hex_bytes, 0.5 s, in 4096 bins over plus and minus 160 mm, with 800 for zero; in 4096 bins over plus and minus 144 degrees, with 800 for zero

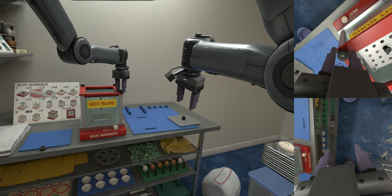R 164 163 608, 5 94 33, 59 24 -77, 56. L -152 200 957, 0 100 0, -90 0 44, 34. Base. Camera 482, 1 25 97, 100 -5 0

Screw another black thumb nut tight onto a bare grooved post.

8008008008008008006648037FF7FA7FD7FF7F9CE9800800800
